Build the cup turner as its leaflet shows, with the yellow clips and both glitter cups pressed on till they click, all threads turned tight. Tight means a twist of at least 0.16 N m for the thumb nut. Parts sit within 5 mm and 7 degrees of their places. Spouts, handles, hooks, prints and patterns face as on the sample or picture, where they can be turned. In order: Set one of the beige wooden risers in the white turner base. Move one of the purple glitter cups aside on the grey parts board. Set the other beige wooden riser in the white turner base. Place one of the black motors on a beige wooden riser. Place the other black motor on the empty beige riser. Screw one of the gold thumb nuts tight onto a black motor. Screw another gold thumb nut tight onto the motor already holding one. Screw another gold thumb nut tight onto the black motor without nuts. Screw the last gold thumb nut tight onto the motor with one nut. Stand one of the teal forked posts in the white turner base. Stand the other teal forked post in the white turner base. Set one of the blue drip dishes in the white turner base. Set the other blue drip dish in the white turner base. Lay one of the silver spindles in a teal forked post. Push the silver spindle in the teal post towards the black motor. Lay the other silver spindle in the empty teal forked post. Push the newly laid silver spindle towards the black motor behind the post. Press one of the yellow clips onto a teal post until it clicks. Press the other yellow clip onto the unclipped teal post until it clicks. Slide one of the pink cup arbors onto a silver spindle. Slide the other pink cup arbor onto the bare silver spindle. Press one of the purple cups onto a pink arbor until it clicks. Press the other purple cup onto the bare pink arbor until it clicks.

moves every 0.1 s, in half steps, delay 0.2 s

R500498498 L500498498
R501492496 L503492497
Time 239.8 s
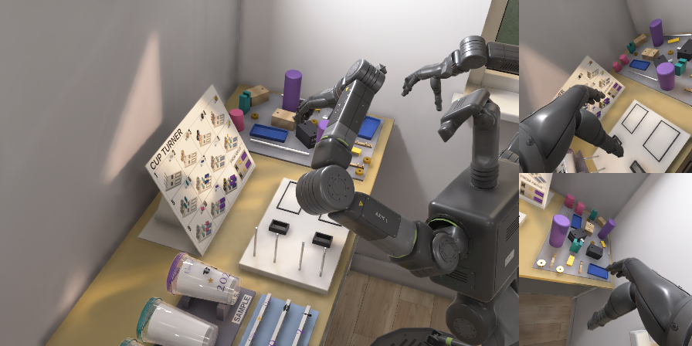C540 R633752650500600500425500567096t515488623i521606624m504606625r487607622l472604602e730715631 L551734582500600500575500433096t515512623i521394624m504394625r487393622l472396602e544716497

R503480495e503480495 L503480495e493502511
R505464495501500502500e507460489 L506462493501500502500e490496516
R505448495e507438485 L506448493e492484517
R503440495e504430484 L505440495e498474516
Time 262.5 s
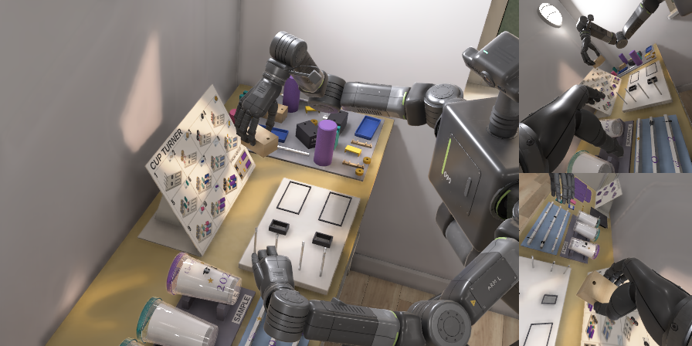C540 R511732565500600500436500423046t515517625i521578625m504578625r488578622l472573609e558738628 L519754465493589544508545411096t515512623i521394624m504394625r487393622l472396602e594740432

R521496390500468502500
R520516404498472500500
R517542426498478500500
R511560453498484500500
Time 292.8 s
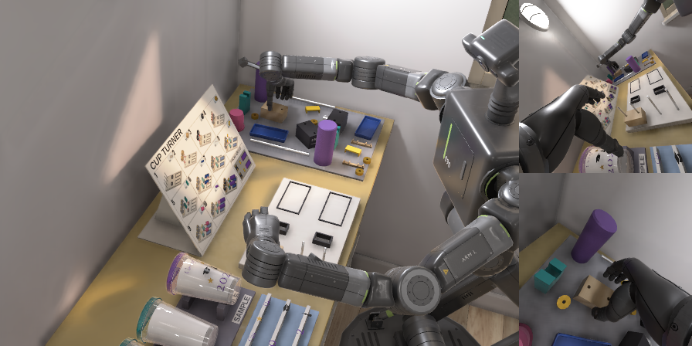C540 R526794701501600500541500591066t515507624i521587626m504588625r488588622l473586610e595745673 L515754495498589545498545411096t515512623i521394624m504394625r487393622l472396602e585740452

R502512499
hold
R502498499
Rt500503500i500498500m500497500r500498500l499502499
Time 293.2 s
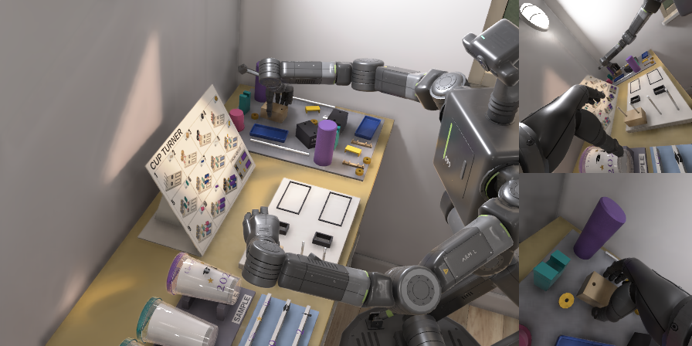C540 R527799701501600500541500591066t515507624i521587626m504588625r488588622l473586610e595746672 L515754495498589545498545411096t515512623i521394624m504394625r487393622l472396602e585740452

Rt500508500i500492500m500492500r500492500l499496499
Rt500512500i500489500m500488500r500489500l499493499
Rt500511500i500489500m500488500r500488500
Rt500503500i500499500m500499500r500495500l500497499
Rt501518497i499493499m500498499r500497499
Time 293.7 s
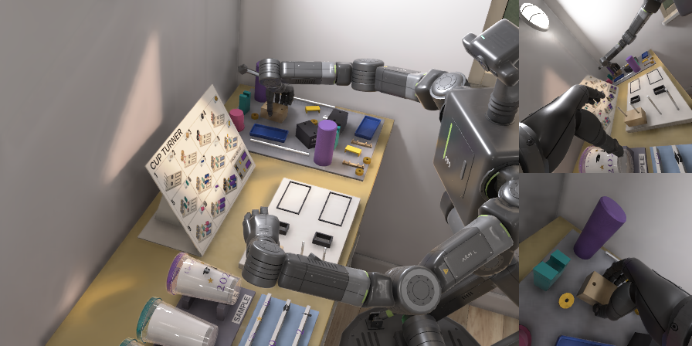C540 R527799701501600500541500591049t515514625i521579626m504579626r488579622l472580610e595746672 L515754495498589545498545411096t515512623i521394624m504394625r487393622l472396602e585740452

Rt502535491i499486497m500495498r500497499
Rt503541487i499480496m500490497r500494499
Rt502538487
Rt502541485i500474494m501485496l500495500
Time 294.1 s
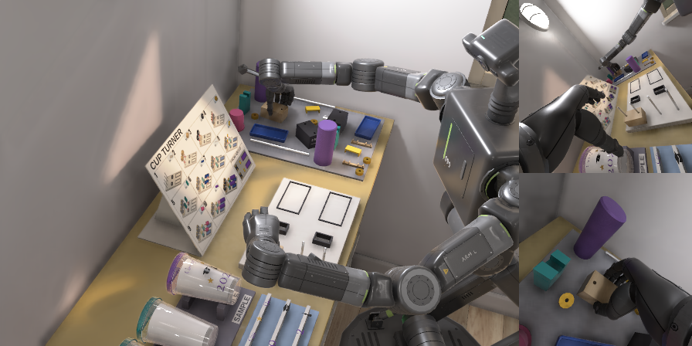C540 R527799701501600499541500591046t516518624i520579625m504579625r487578622l473578609e595746672 L515754495498589545498545411096t515512623i521394624m504394625r487393622l472396602e585740452

hold
hold
Rt501539486i500475494
Rt500537488i500476495m500487497r501494499
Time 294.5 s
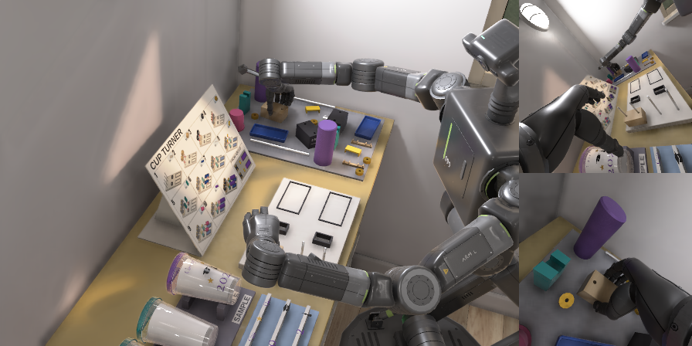C540 R527799701501600500541500591045t517518624i521579625m504579625r487578622l472574609e595746672 L515754495498589545498545411096t515512623i521394624m504394625r487393622l472396602e585740452

R503484497t500534489i500478495
R502462492500498500500t500532490i500480496m500488497r501495499
R500448475500488502500t499531491
R497450450500474502500t499530492i499482497m500490498
R498462430500462500500r500496499
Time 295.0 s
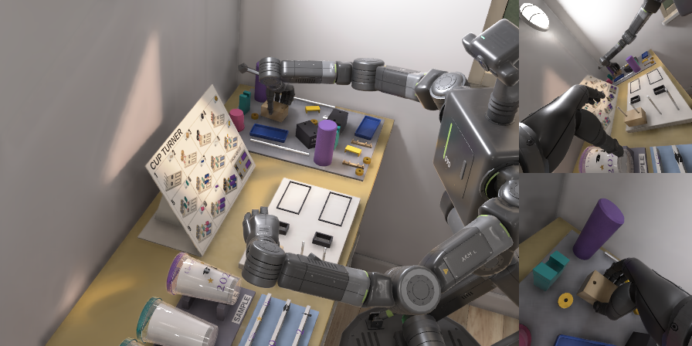C540 R527797701501600499541500591046t516517624i521578625m504578625r488578622l472574609e595746673 L515754495498589545498545411096t515512623i521394624m504394625r487393622l472396602e585740452

R496474421500458500500
R496480419500456500500t500530492i500483497m501490498
R497484417500456500500t500531492i500482497
R496484419500458500500t501532491m501489498e507494506
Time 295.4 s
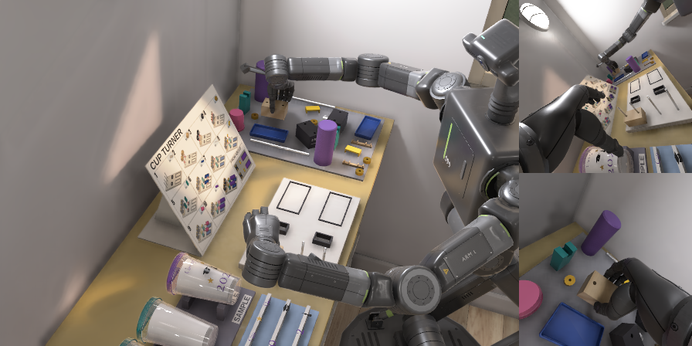C540 R526790690501600500521500598046t515517624i520578625m504578625r487578622l472574609e599744676 L515754494498589545498545411096t515512623i521394624m504394625r487393622l472396602e585740452

R496484419500458500500t501533490i500481496e503490505
R496482421500456500500e500494502
R494482419500456500500m500489497
R496484419500456500500t501534490
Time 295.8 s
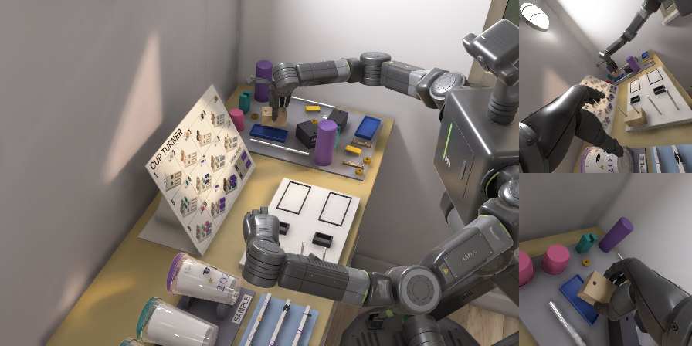C540 R525787674501600500493500600046t515517624i521578625m504578625r487578621l472574609e601743677 L515754495498589545498545411096t515512623i521394624m504394625r487393622l472396602e585740452

R495484417498456500500
R496484419498458500500
R496482421500458500500
R496484421500458500500
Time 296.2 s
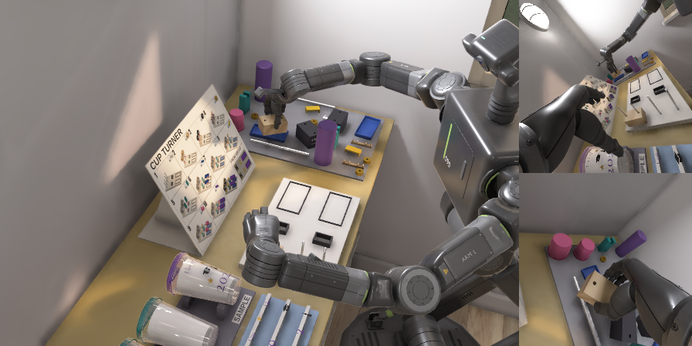C540 R523785659501600501464500593046t515517624i521578625m504578625r487578621l472574609e600743677 L515754495498589545498545411096t515512623i521394624m504394625r487393622l472396602e585740452

R496482421500456500500
R496484419500456500500
R496482419500456500500e480498487
R497484417500456500500
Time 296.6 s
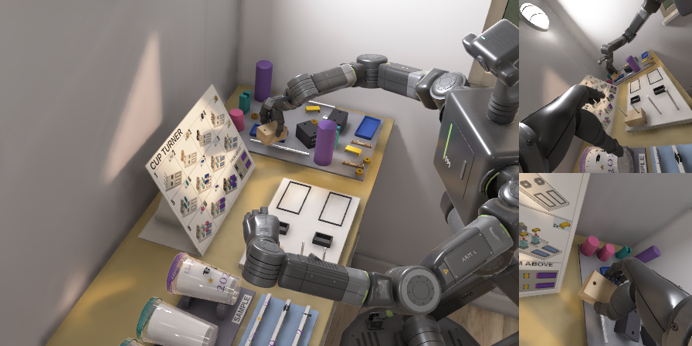C540 R522782644501600501439500579046t515517624i521578625m504578625r487578621l472574609e597744675 L515754494498589545498545411096t515512623i521394624m504394625r487393622l472396602e585740452

R498484418498456500500
R502484418500458500500
R504484419500458500500
R509484418500456500500
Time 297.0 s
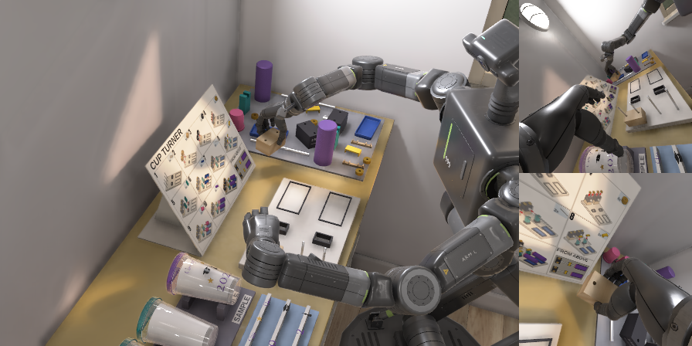C540 R521779629501600501419500558046t515517624i521578625m504578625r487578621l472574609e594745672 L515754494498589545498545411096t515512623i521394624m504394625r487393622l472396602e585740452

R512484414498456500500
R514482413498458501500
R516482413500458502500e474500478
R520484412500456500500e473498475
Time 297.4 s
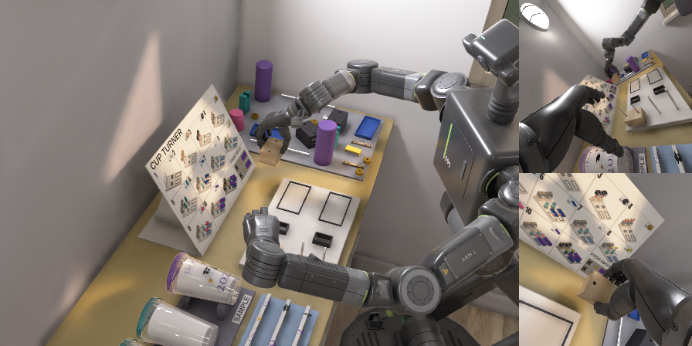C540 R522777613501600501406500533046t515517624i521578625m504578625r487578621l472574609e590746668 L515754494498589545498545411096t515512623i521394624m504394625r487393622l472396602e585740452

R524484413500456500500
R525484409500456500500
R527484410500456500500
R525484409500456500500
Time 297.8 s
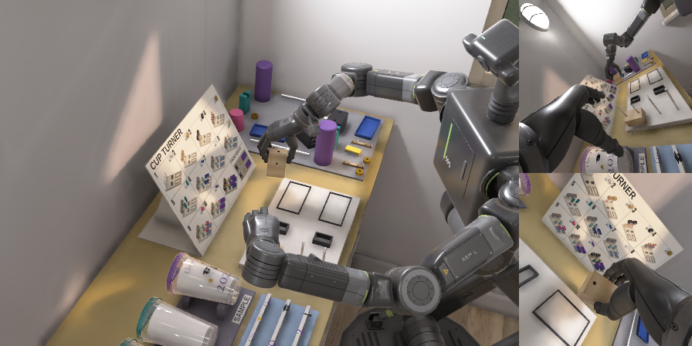C540 R526774596500600501400500505046t515517624i521578625m504578625r487578621l472574609e585746663 L515754494498589545498545411096t515512623i521394624m504394625r487393622l472396602e585740452

R527484410498456500500
R527484410498458500500
R527484412500458500500e465496455
R527484410500456500500
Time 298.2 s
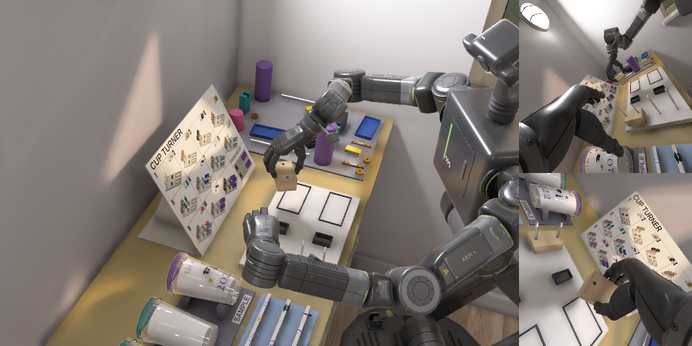C540 R530772579500600501403500476046t515517624i521578625m504578625r487578621l472574609e579747656 L515754494498589545498545411096t515512623i521394624m504394625r487393622l472396602e585740452

R527484412500456500500
R527484410498458500500
R527482410498458500500
R527484410500456500500
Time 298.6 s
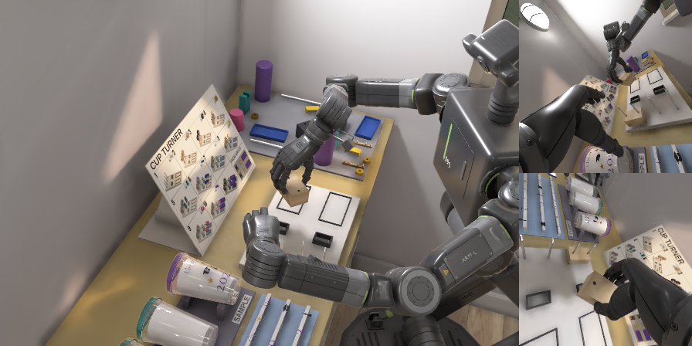C540 R535769562500600501414501450046t515517624i521578625m504578625r487578621l472574609e572747647 L515754494498589545498545411096t515512623i521394624m504394625r487393622l472396602e585740452

R527484412500456502500
R527484412500456502500
R527484412498458500500
R526484414500458500500
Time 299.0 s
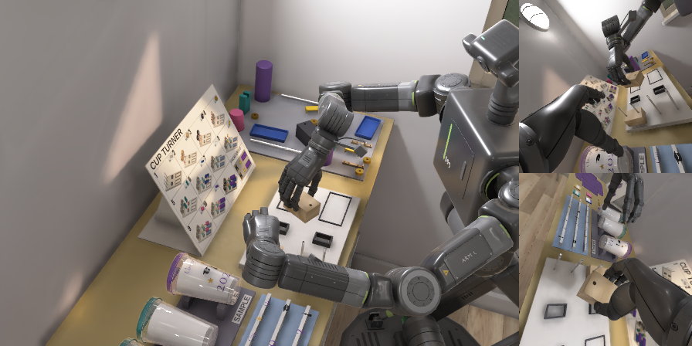C540 R540767544499600501431500427046t515517624i521578625m504578625r487578621l472574609e566746635 L515754494498589545498545411096t515512623i521394624m504394625r487393622l472396602e585740452

R526484414500458500500
R523494425500464500500
R516510446498474500500
R508518473498486500500
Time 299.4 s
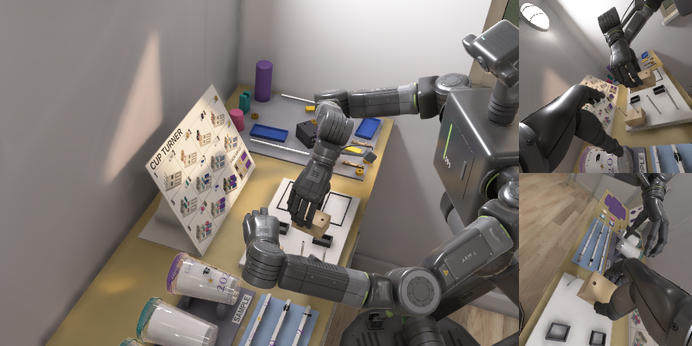C540 R545764527499600501455501411046t515517624i521578625m504578625r487578621l472574609e562745621 L515754494498589545498545411096t515512623i521394624m504394625r487393622l472396602e585740452

R504512491
Re500496502
hold
R501496502500500502500
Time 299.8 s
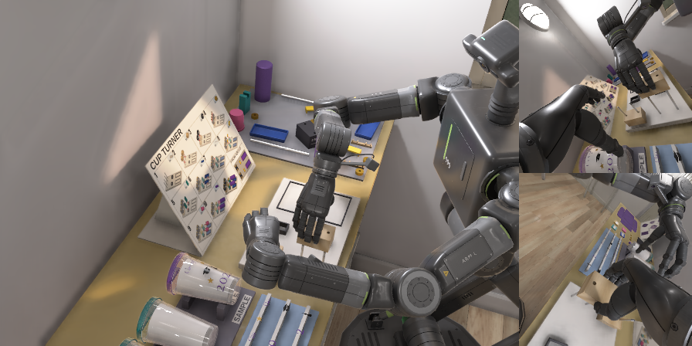C540 R547767519500600501466501406046t515517624i521578625m504578625r487578621l472574609e562746615 L515754494498589545498545411096t515512623i521394624m504394625r487393622l472396602e585740452

R503498503
hold
hold
R501500504500498500500
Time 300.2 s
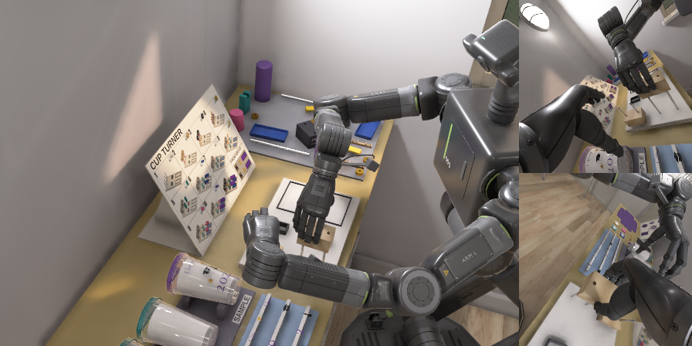C540 R547767519499600500466500406046t515517624i521578625m504578625r487578621l472574609e562745615 L515754494498589545498545411096t515512623i521394624m504394625r487393622l472396602e585740452

R501504504
R501508504499496498500
R501508504499496498500
R501508504
